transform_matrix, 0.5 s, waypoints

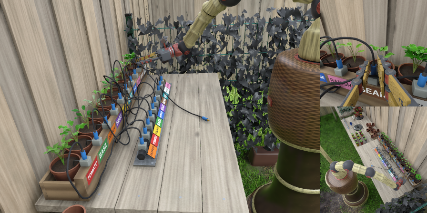R 833 -387 143, 93 32 -19, 33 -95 2, 19. Base. Camera 524 1026 579, 13 -88 -45, -99 -11 -7
matrix: 0.174 0.325 0.929 0.833 0.077 -0.945 0.316 -0.387 0.982 0.017 -0.190 0.143; gripper: 0.019
base: 0.000 0.000 0.000

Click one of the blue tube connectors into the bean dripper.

matrix: 0.176 0.325 0.929 0.833 0.076 -0.946 0.316 -0.388 0.981 0.015 -0.191 0.151
